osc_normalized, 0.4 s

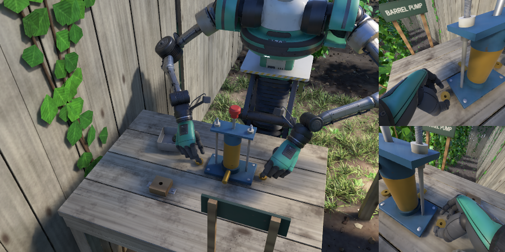R 502 -170 40, -7 42 -91, 99 15 -1, 20, tips 15 22 124, 15 70 125, 6 43 74, -10 40 66, -22 39 60. L 497 61 41, -7 -42 -91, -99 14 2, 19, tips 15 -24 124, 16 -70 125, 6 -44 74, -10 -40 66, -22 -39 59. Base. Camera 1279 115 833, -72 -30 -62, -36 93 -3

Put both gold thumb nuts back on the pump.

[-0.001, -0.022, -0.023, 0.000, 0.000, 0.000, 0.56, 0.000, 0.000, 0.000, 0.000, 0.000, 0.000, 0.000, 0.000, 0.000, 0.000, 0.000, 0.000, 0.000, 0.000, 0.000, -0.003, -0.005, -0.047, 0.000, 0.000, 0.000, 0.58, 0.000, 0.000, 0.000, 0.000, 0.000, 0.000, 0.000, 0.000, 0.000, 0.000, 0.000, 0.000, 0.000, 0.000, 0.000, 0.000, 0.000, 0.000]
